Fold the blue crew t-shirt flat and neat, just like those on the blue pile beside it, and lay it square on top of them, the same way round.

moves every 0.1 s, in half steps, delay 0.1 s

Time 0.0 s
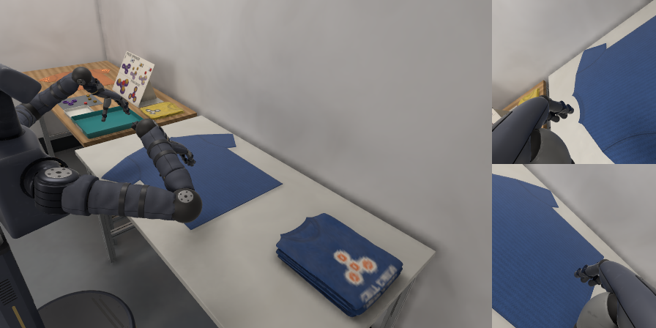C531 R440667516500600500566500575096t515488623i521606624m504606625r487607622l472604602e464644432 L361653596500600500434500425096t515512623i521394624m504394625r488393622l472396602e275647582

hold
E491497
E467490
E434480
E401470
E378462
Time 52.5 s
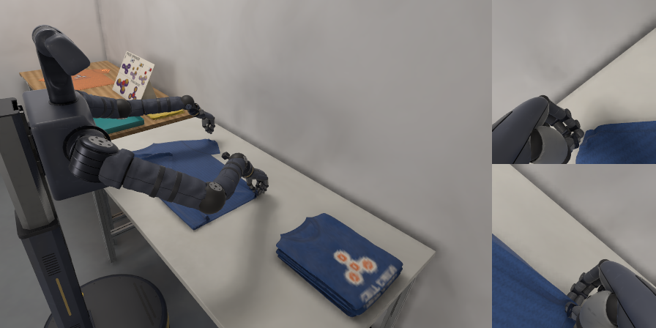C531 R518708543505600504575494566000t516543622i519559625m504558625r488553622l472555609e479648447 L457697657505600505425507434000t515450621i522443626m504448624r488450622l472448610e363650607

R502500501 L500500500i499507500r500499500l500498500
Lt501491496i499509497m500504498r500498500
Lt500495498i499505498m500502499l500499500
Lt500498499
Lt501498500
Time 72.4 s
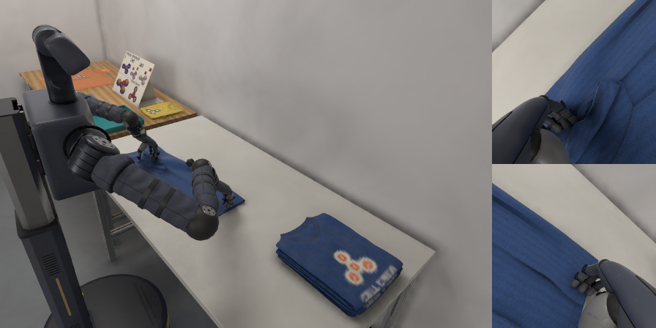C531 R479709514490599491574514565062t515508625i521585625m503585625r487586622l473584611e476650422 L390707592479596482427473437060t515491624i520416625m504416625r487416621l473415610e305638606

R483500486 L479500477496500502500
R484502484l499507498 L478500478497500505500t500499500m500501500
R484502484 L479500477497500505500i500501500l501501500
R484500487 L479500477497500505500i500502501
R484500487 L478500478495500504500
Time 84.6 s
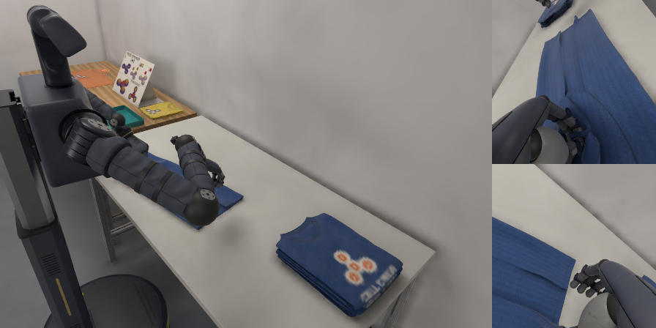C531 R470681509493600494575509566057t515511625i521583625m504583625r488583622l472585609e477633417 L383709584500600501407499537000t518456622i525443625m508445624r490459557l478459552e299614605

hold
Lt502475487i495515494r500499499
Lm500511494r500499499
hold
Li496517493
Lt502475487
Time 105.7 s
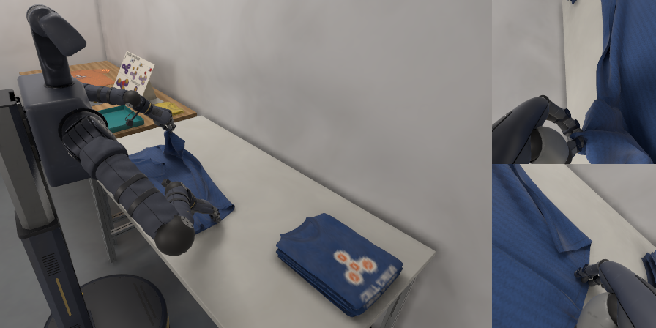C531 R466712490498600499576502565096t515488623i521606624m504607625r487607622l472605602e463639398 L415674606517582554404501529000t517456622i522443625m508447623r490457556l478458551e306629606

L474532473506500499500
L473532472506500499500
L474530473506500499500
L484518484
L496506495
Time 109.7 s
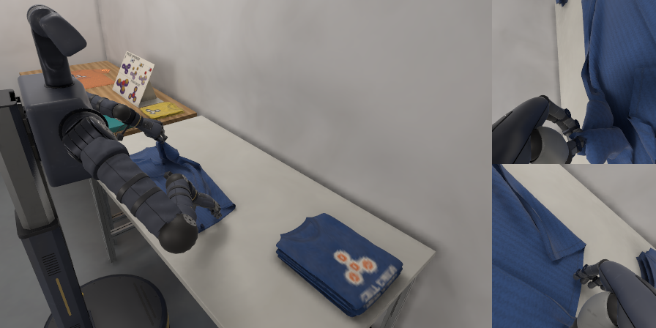C531 R467705492497600497579504561093t515494624i521601626m504603625r487601622l472600605e465639400 L407683599518579559404500529000t517456622i522443625m508447623r490457556l478458551e300629602

R506490523500510500500t500503501i500498500m500497500r500497500l500498501
R509496526500510500500t501512502i500494501m500495500
R509498526500510500500t500501499i500498499m500496500r500496500l500496502
R509498526500510500500t500500498m500496500r500496500
R511498524500512500500t500495498i500498499m500496500r500496500l500496502
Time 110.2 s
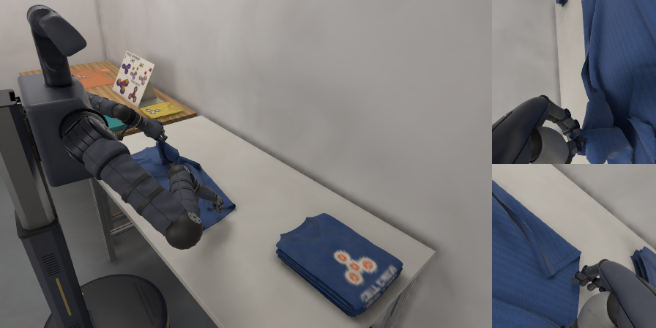C531 R469703499496600497584505553076t515504626i521594626m504597626r487596622l472595607e467643407 L407683599518579559404500529000t517456622i522443625m508447623r490457556l478458551e300629602

R511498524500512500500t500499499i500497500m500496500r500496500l500497501
R508498524500510500500t500502500i500495500m500492500r500496500l500496501
R508498524500510500500i500496500m500496500r500496500l500496501
R509496523500510500500t500507500i500496500m500495500r500495500l500495501e508508532
R511496524500510500500t500508500i500496500m500495500r500495500e508508532
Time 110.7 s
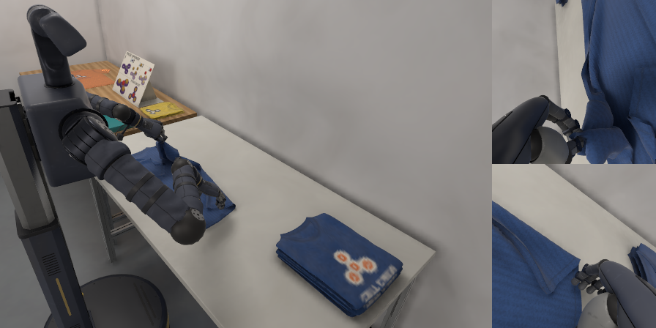C531 R471702506496600498590505544071t515503625i521589626m504590626r488590622l472589609e468648415 L407683599518579559404500529000t517456622i522443625m508447623r490457556l478458551e300629602

R509498526500510500500t500506500i500496500r500495500l500495500e505510532
R508498524498512499500i500496500m500495500r500495500l500496500
R508498524499512497500t500502500i500496500m500495500r500495500l500496500
R511498524501510498500t500503500i500496500m500495500r500495500l500496500
R511496524500510500500t500507500i500495500m500494500r500495500l500495500
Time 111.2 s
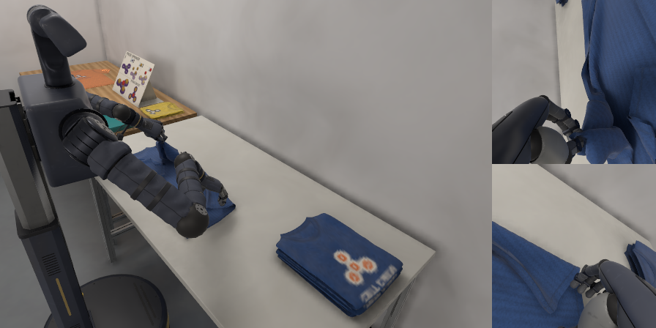C531 R474702512496600498594504534057t515511625i521583626m504582626r488581622l472582609e469651424 L407683599518579559404500529000t517456622i522443625m508447623r490457556l478458551e300629602

R509496523500510500500t500504500i500495500m500494500r500495500l500496500
R507498522500510500500t500504500i500495500m500495500r500495500
R506502513t500504500i500495500r500497500
R501504506500502500500t500506499m500498499
R500506500t501516497i500492499m500495499
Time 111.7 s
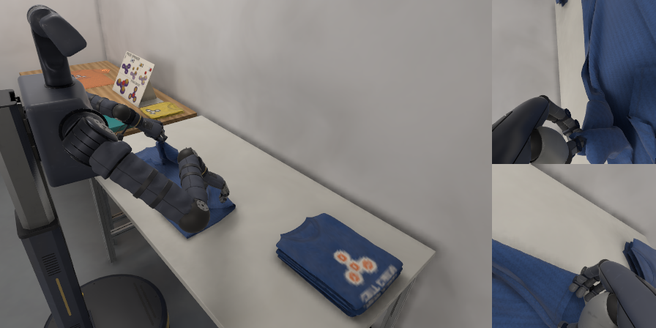C531 R476701517496600498596505527042t515518625i521575626m504575626r488575622l472577609e469653431 L407683599518579559404500529000t517456622i522443625m508447623r490457556l478458551e300629602

R500506500t500501500i500499500m500499500
R500504500i500501500m500501500
hold
hold
hold
R498508499501502498500
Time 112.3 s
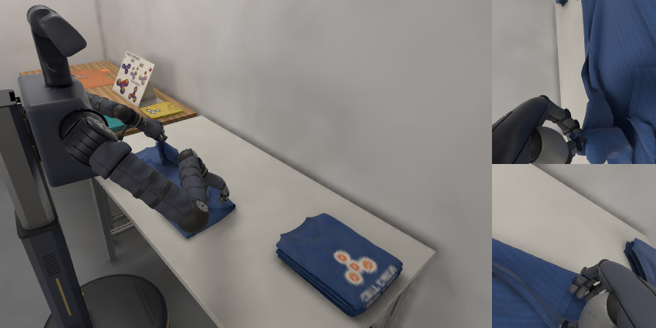C531 R476703518496600498596505527038t515520625i521574625m504574625r488575622l472577609e469653431 L407683599518579559404500529000t517456622i522443625m508447623r490457556l478458551e300629602

R496516499501502496500
R493520500502502494500
R494520501503504495500
R494520501503504495500
R494518501502504494500
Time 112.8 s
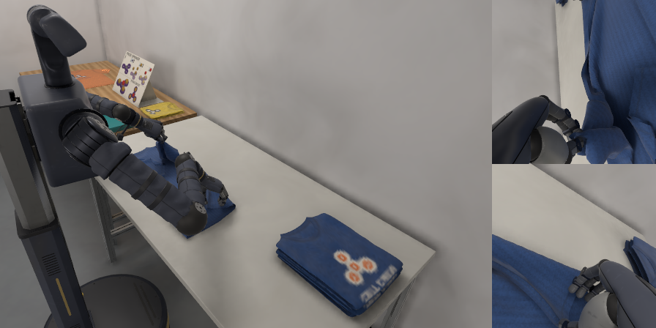C531 R475706518499600499597501525039t515520625i521574625m504574625r488575622l472577609e467655431 L407683599518579559404500529000t517456622i522443625m508447623r490457556l478458551e300629602

R494518501501504496500
R496518499501502496500
R497512501
R498504499501500498500
R500500500
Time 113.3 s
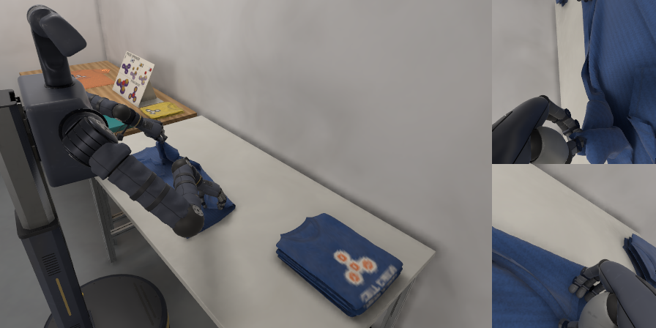C531 R474711518504600500597496523039t515520625i521574625m504574625r488575622l472577609e465658432 L407683599518579559404500529000t517456622i522443625m508447623r490457556l478458551e300629602

Rt500501500r500497500l500497500e504494501
Rt500506499i500497500m500499500r500494500l500493500
Rt501511498i500495499m500498500
Rt501513497i500493498m500497499r500496500
Rt501512497i500493498m500496499l500498500
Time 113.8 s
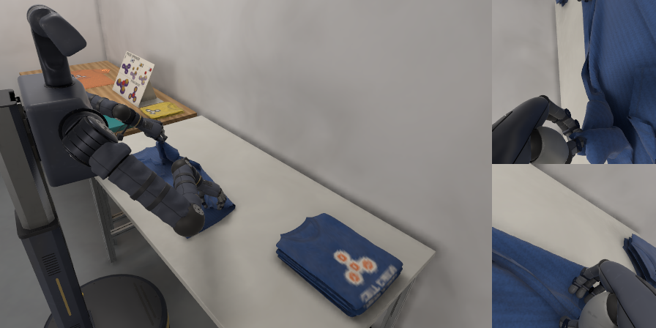C531 R474711518504600501597496523032t515525624i521571625m504573625r488570622l472571609e465657432 L407683599518579559404500529000t517456622i522443625m508447623r490457556l478458551e300629602

Rt500509497i500494499m500496499r500498500l500498500
Rt500509498i500495500m500496500r500498500
Rt501510497i500494499m500495499r500497500l500497500
Rt501511496i500493498m500495499r500497500
Rt501508497i500494498m500495499r500497500l501496500
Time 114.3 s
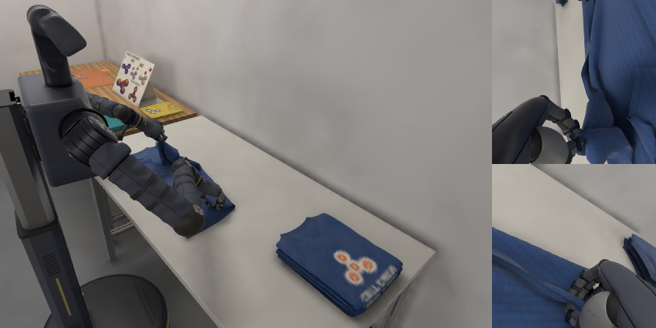C531 R474711518504600501597496523008t516542620i521562623m504567624r488566622l472568609e465657432 L407683599518579559404500529000t517456622i522443625m508447623r490457556l478458551e300629602

Rt500506498i500494499m500496500r500497500
Rr500497500l500497500
Rt501509497i499491498m500497500r500497500l500498500
Rt501511496i499490497m500496499r500497500l500497500
Rt501514494i499489496m500495499
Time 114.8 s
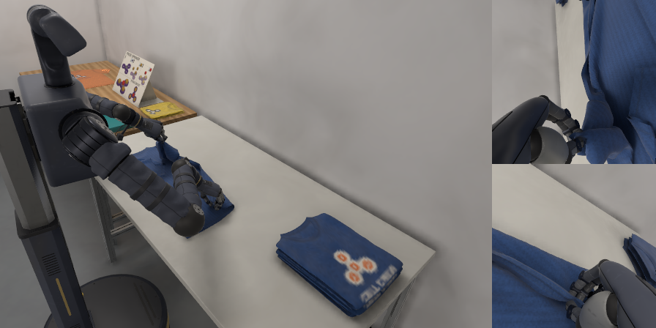C531 R474711518504600501597496523000t517545619i521560624m504561623r488561622l472563609e465657432 L407683599518579559404500529000t517456622i522443625m508447623r490457556l478458551e300629602

Rt501515493i500487496r500498500l500497500
Rt502516493i500486496m500496499r500498500
Rt502518492i500485495m500495499r500498500l500498500
Rt502519491i499484494r500498500l500498500
Rt502520490i499483494m501494498r500497500l500497500
Ri498482493
R500502500t502520489m500494497r500498500
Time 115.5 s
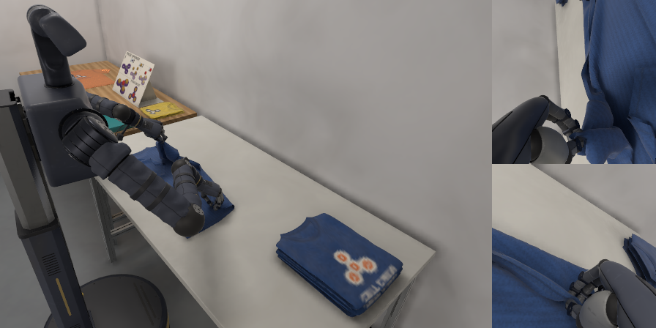C531 R474711518504600501597496523000t517547620i522560625m504558624r488556622l472558609e465657432 L407683599518579559404500529000t517456622i522443625m508447623r490457556l478458551e300629602

Rt502521489i499481493m500493498l500499500
Rr500499500
Rl500499500
Rt502522488i498480492m500493497r500498500l500498500
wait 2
Rm501494497
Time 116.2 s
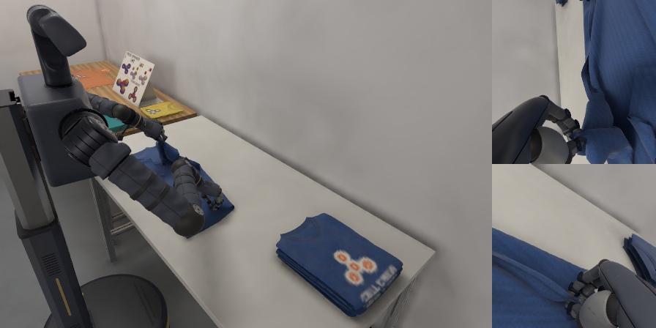C531 R474711518504600501597496523000t518546621i523559626m503555624r488553622l472555609e465657432 L407683599518579559404500529000t517456622i522443625m508447623r490457556l478458551e300629602

R503496499
R508488498500496500500
R514484500500494500500
R514482500500494500500
R514482500500494500500
R514482500502492501500
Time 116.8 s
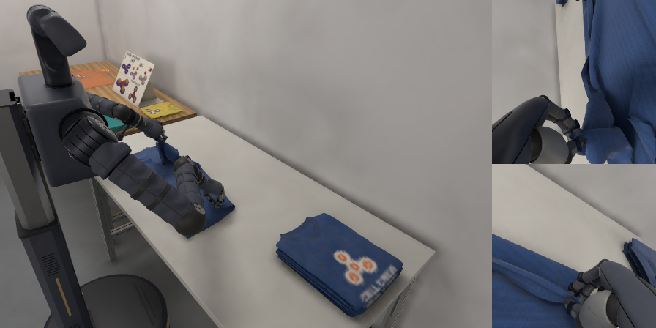C531 R476708518504600501596496526000t518546621i523559626m504555624r488553622l472554609e467656431 L407683599518579559404500529000t517456622i522443625m508447623r490457556l478458551e300629602

R513482502501492503500
R514482500500494500500
R512486501500496500500
R504492501
hold
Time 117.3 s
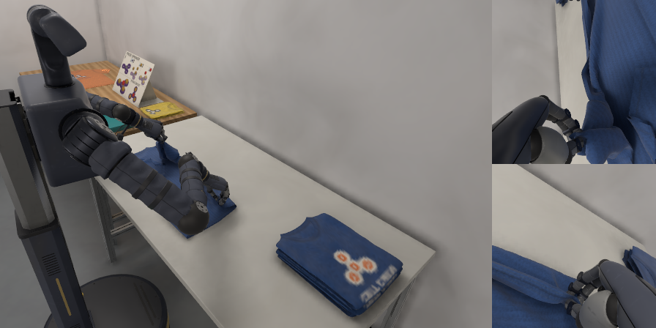C531 R480704518503600501595497532000t518546621i523559626m504555624r488553622l472554609e469652429 L407683599518579559404500529000t517456622i522443625m508447623r490457556l478458551e300629602

hold
hold
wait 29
R513496502499494502500 L511490509
R526494505498490503500 L519478518497500501500
R532492507498490503500 L523474523494500501500
